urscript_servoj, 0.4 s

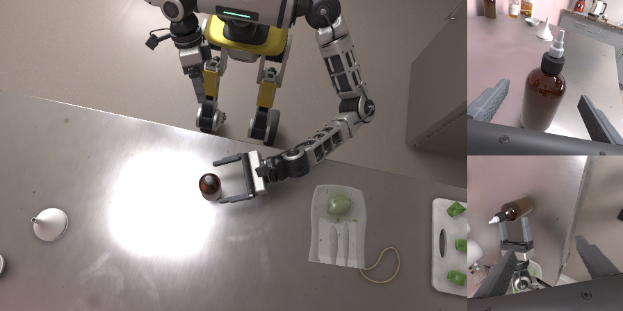R joints 157 31 -118 125 -60 53 151, 353 -40 240, 43 26 -86, -81 -31 -50, 81. L joints 45 38 -42 95 -81 45 -43, 541 53 93, 37 -88 -29, -92 -38 0, 95. Torso joints 378. Camera 757 134 1015, -31 -7 -95, -22 98 0
servoj([2.7317, 0.5354, -2.0529, 2.1807, -1.0530, 0.9292, 2.6297]) # right
rq_move(68) # right
servoj([0.7933, 0.6593, -0.7359, 1.6627, -1.4143, 0.7815, -0.7446]) # left
rq_move(35) # left
set_torso([0.378])

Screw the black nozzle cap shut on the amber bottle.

servoj([0.7470, 0.8179, -0.6311, 1.7629, -1.2910, 0.8453, -0.7632]) # left
rq_move(26) # left
